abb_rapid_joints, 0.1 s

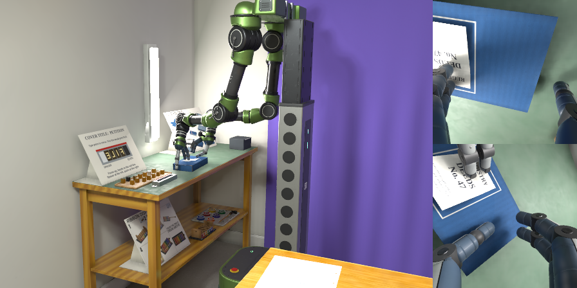R joints -7 -4 92 25 -90 14, 500 -100 63, 57 24 -79, 81 -35 47, 28, tips 0 -22 145, 12 23 147, -12 23 147. L joints -24 15 69 -27 -99 -60, 505 62 38, 2 -16 -99, -10 98 -16, 126, tips 0 75 146, 12 -74 147, -12 -74 147. Torso joints 718. Base. Camera -692 2249 618, 40 -90 -19, -91 -41 1
T_ROB_R: MoveAbsJ [-6.8,-3.9,91.7,24.8,-90.1,14.5], vmax, fine, tool0;
T_ROB_R: g_MoveTo 28.0;
T_ROB_R: Set_thumb [0.0,-22.3,145.1];
T_ROB_R: Set_index [11.5,22.9,146.7];
T_ROB_R: Set_middle [-11.5,22.7,146.7];
T_ROB_L: MoveAbsJ [-24.2,14.6,68.9,-26.7,-98.7,-60.2], vmax, fine, tool0;
T_ROB_L: g_MoveTo 126.1;
T_ROB_L: Set_thumb [0.0,75.0,145.6];
T_ROB_L: Set_index [11.5,-73.8,146.5];
T_ROB_L: Set_middle [-11.5,-74.1,146.6];
Set_torso [718.2];
Set_base [0.0,0.0,0.0];

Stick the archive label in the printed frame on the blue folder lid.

T_ROB_R: MoveAbsJ [-6.8,-3.6,89.8,24.5,-88.6,14.0], vmax, fine, tool0;
T_ROB_R: g_MoveTo 29.7;
T_ROB_R: Set_thumb [0.0,-24.2,145.7];
T_ROB_R: Set_index [11.5,22.5,146.7];
T_ROB_R: Set_middle [-11.5,22.8,146.6];
T_ROB_L: MoveAbsJ [-26.0,12.5,70.8,-27.5,-100.2,-59.0], vmax, fine, tool0;
T_ROB_L: g_MoveTo 116.6;
T_ROB_L: Set_thumb [0.0,74.3,145.5];
T_ROB_L: Set_index [11.5,-67.1,149.3];
T_ROB_L: Set_middle [-11.5,-69.4,148.5];
Set_base [0.1,-0.1,0.0];
